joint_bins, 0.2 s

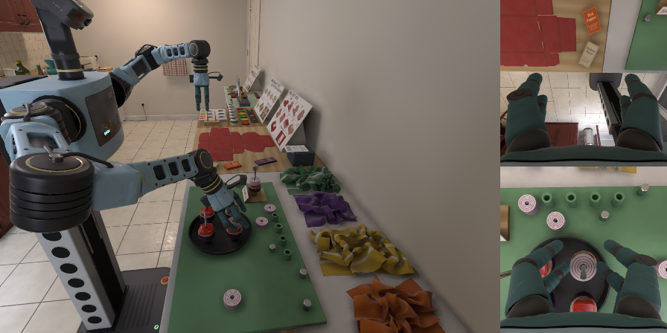R joints 91 63 -109 120 -129 61 -20, 509 -237 962, 50 -1 -87, -1 -100 0, 56, tips 19 -36 131, 19 36 131, -19 26 129, -19 -28 129. L joints 143 68 -124 114 113 -98 131, 402 304 1170, 0 0 -100, 0 -100 0, 112, tips 19 66 131, 19 -66 131, -19 -66 131, -19 66 131. Torso joints 762. Base. Camera 455 -787 1444, 13 87 -48, 99 -14 2

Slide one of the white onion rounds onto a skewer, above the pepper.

130 128 129 129 131 130 126 130 128 128 128 128 128 128 128 131 128 128 125 128 128 128 128 128 128 128 128 255 128 128 128 128 128 128 128 128 128 128 128 128 128 128 128 128
